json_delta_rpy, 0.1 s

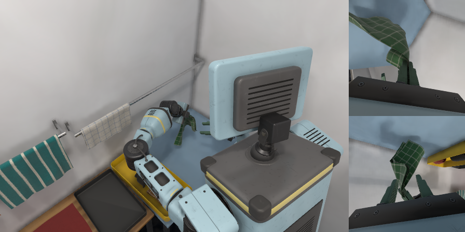R 488 -129 203, 75 49 -45, -64 71 -30, 47. L 571 -85 242, 8 -69 -72, 46 -62 64, 2. Base. Camera -122 456 1099, 60 -39 -70, -52 -85 2

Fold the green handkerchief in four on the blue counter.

{"right": {"position": {"x": 4.4, "y": 1.4, "z": -3.6}, "rotation": {"roll": 0.7, "pitch": -0.9, "yaw": 0.4}}, "left": {"grip": 0.03}}
